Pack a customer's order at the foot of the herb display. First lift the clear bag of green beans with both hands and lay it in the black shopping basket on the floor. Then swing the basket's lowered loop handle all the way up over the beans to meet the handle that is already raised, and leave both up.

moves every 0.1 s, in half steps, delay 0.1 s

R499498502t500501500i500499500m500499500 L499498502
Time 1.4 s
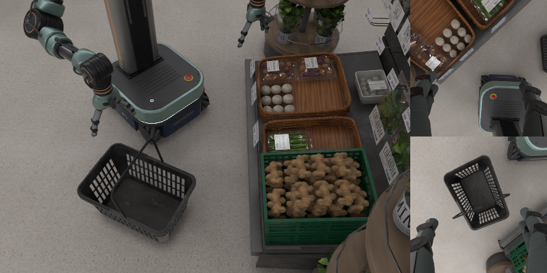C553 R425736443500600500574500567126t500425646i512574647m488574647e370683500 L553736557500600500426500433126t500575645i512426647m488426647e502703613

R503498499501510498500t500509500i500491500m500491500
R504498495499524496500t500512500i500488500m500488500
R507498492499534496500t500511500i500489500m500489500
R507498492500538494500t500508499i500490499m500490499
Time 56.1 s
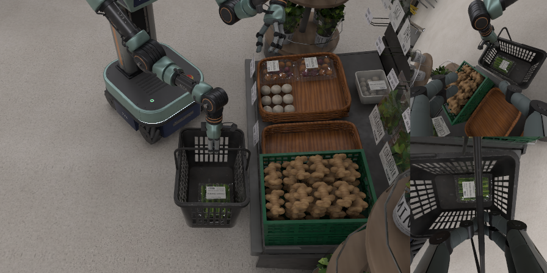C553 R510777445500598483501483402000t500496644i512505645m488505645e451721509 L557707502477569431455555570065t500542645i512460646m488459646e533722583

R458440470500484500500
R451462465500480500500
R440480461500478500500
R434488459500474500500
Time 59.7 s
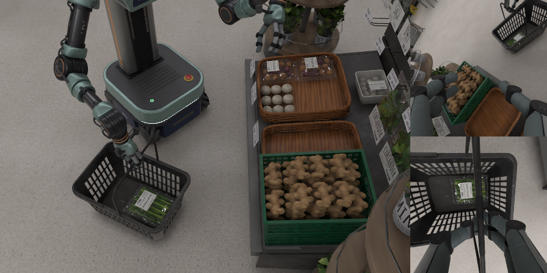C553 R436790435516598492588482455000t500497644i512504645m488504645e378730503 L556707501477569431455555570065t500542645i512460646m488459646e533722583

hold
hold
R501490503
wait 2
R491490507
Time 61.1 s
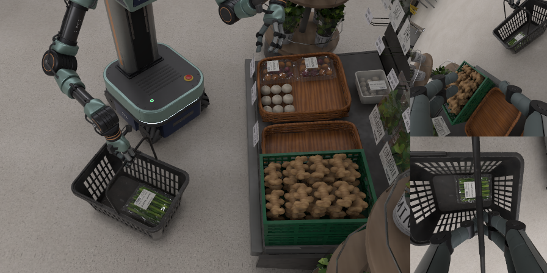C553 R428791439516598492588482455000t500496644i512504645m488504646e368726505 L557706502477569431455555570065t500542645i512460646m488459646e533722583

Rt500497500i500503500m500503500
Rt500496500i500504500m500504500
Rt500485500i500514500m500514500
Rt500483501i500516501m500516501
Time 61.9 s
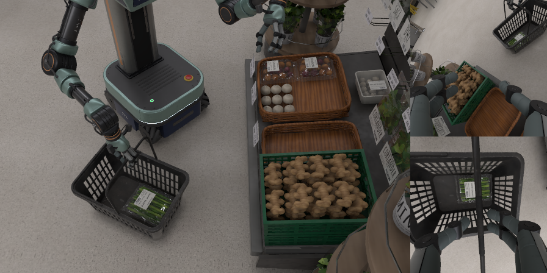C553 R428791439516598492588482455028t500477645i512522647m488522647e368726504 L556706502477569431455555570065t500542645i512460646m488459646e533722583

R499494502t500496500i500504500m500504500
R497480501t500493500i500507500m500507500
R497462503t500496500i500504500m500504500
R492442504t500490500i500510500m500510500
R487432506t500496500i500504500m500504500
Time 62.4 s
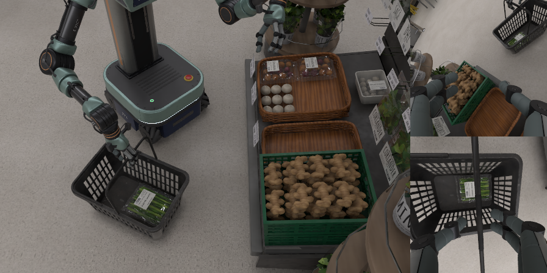C553 R428787439516598492588482455039t500471645i512527647m488527647e366724503 L557706502477569431455555570065t500542645i512460646m488459646e533722583

R474438512t500489500i500511500m500511500
R465454519t500489500i500511500m500511500
R473474516m500510500
hold
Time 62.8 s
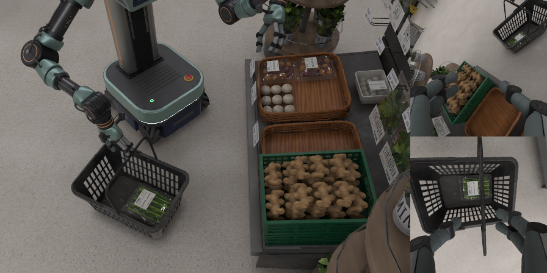C553 R423776441516598492588482455059t500461646i512537647m488537647e355711499 L556706502477569431455555570065t500542645i512460646m488459646e533722583

hold
hold
hold
hold
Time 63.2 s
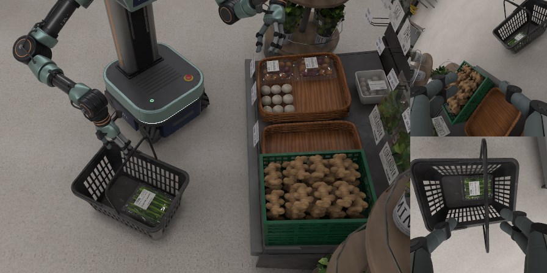C553 R422775442516598492588482455069t500456645i512542647m488543647e353708498 L557706502477569431455555570065t500542645i512460646m488459646e533722583

R499498502
R499500502
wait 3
Rt500498500i500502500m500502500
Rt500491502i500510502m500509502
Rt500483503i500518502m500520502
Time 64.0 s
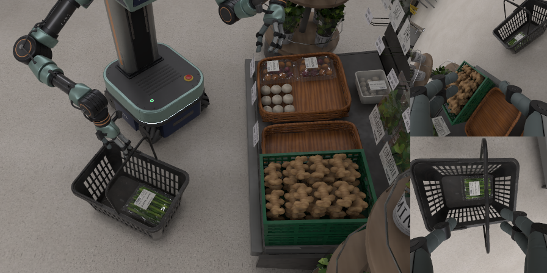C553 R422775442516598492588482455075t500453646i512545647m488545647e353708498 L556706502477569431455555570065t500542645i512460646m488459646e533722583

Rt500475501i500527500m500523501
Rt500480499i500519499m500522498
Ri500514498
Rt500492497
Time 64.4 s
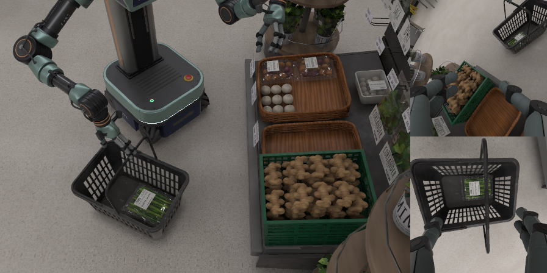C553 R422775442516598492588482455122t500430647i512569648m488569648e353708498 L556706502477569431455555570065t500542645i512460646m488459646e533722583

Rt500495498
Rt500498499
R489498502501498504500t500509500i500492500m500492500
R471500504501494509500t500513501i500488500m500488500
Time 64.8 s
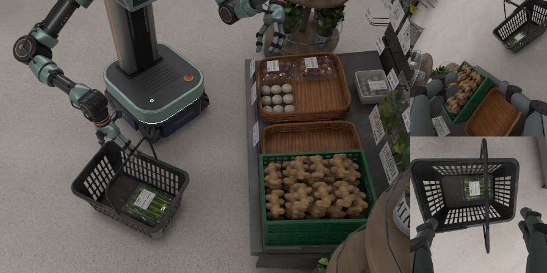C553 R422775442516598492588482455126t500425645i512574647m488573647e353708498 L556706502477569431455555570065t500542645i512460646m488459646e533722583

R449506505503492514500t500512500m500489500
R428514504506490519500t500509499i500490499m500490499
R420526505509490522500t500506499i500490499m500490499
R419538507510492519500t500505500i500489500m500489500
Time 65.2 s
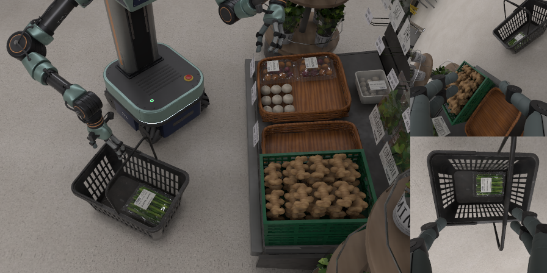C553 R410778442505600496592494461101t500440646i512559647m488558647e350703497 L556706502477569431455555570065t500542645i512460646m488459646e533722583

R428550512511498510500t500506500i500488500m500488500
R434560517511502506500t500507500i500488497m500488496
R441568521510504502500t500508500i500488493m500488492
R447570523507504498500t500508500i500487487m500487485
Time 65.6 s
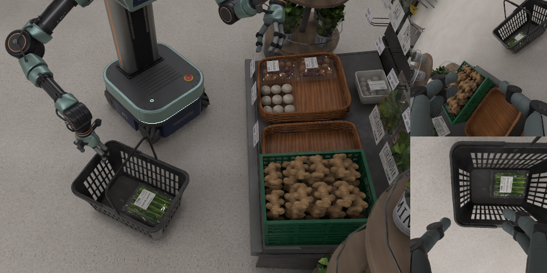C553 R394791446498600505592503461076t500448645i512542644m488541643e348704501 L556706502477569431455555570065t500542645i512460646m488459646e533722583

R448572526506504496500t500508498i500488487m500488488
R450572526504506495500t500509494i500489491m500489492
R450572526501506496500t500509490i500490496m500490497
R449572528499506496500t500511487i500491499m500494499
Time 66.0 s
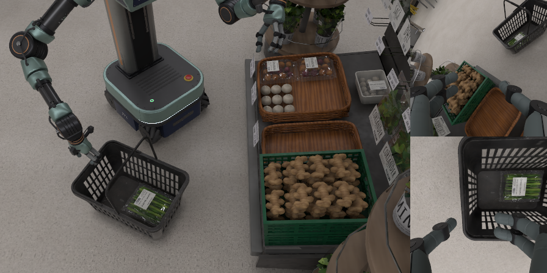C553 R383807451502600508591502458050t500460640i512528631m488527631e348709506 L556706502477569431455555570065t500542645i512460646m488459646e533722583

R456562527497504497500t500511489i500494499m500495499
R463548525497504497500t500509494m500497500
R477528515t500507498i500498500m500497500
R491510507t500505500
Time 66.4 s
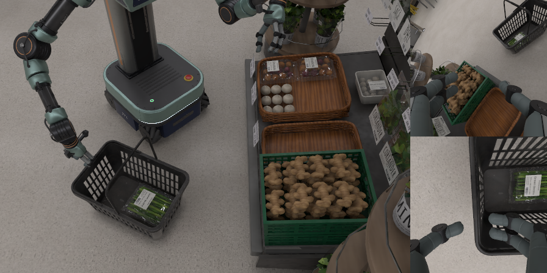C553 R376817456504600507590499455033t500472630i512522630m488522631e348713511 L556706502477569431455555570065t500542645i512460646m488459646e533722583

R497500501t500505500m500499500
Rt500504499i500499499
Rt500505498i500498499m500498499
R502508501496500499500t500500499i500499500m500499500
R499528502492502497500t500501499i500498499m500498499
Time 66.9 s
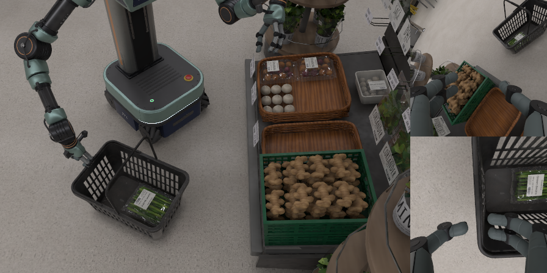C553 R375818456504600507590499455025t500478628i512520630m488520630e348714512 L557706502477569431455555570065t500542645i512460646m488459646e533722583

R501548503489502496500t500500501i500501500m500501500
R503560503487502495500
R503556503486500497500i500502501
R502540505490500498500
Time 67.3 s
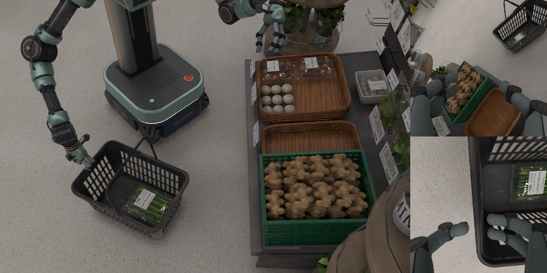C553 R376829456507600499589493455025t500478629i512520630m488520630e353722516 L556706502477569431455555570065t500542645i512460646m488459646e533722583

R503522503494498500500
R501508503
R501500503498500499500
hold
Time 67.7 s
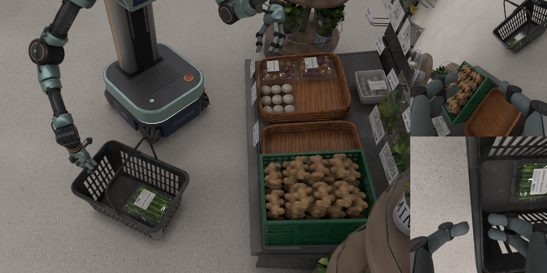C553 R376833456508600496589491456026t500478629i512521631m488521630e355724517 L556706502477569431455555570065t500542645i512460646m488459646e533722583

R500496500t500505500i500495500m500496500
hold
Rt500505500i500495500m500496500
Rt500503500i500495500m500496500
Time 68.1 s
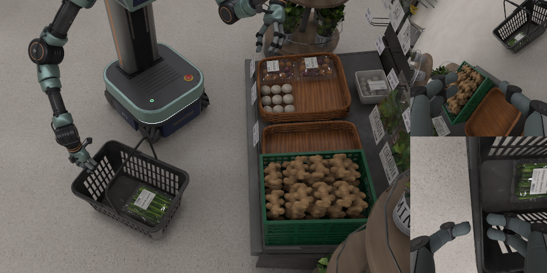C553 R376833456508600495589491456018t500482629i512517631m488518630e354724518 L556706502477569431455555570065t500542645i512460646m488459646e533722583

Rt500502500i500495500m500496500
Rt500502500i500495500m500496500
Rt500503500i500495500m500496501
Rt500498500i500499500m500496501
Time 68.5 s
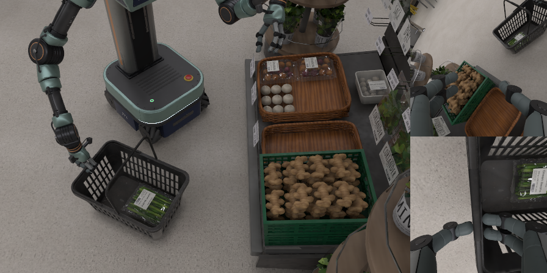C553 R376833456508600495589491456012t500484629i512513631m488514630e354724518 L556706502477569431455555570065t500542645i512460646m488459646e533722583

Rt500498500m500495501
Rt500501499i500498499m500500499
Rt500504498i500497498m500499498
Rt500505498i500496498m500498498
hold
Rt500503499
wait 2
R499498502
R499494502
R500490500501500498500
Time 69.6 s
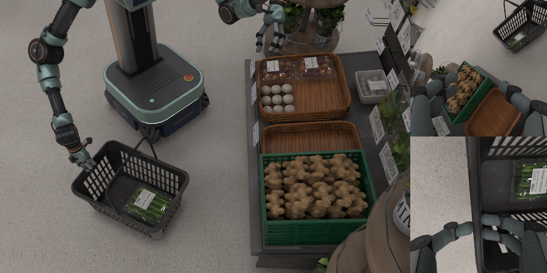C553 R376833456508600495589491456010t500485629i512512631m488512630e354723518 L557706502477569431455555570065t500542645i512460646m488459646e533722583

R500488500
R500486500t500504498i500495498m500496499
R502484501t500505498m500497499
R503476499501500498500
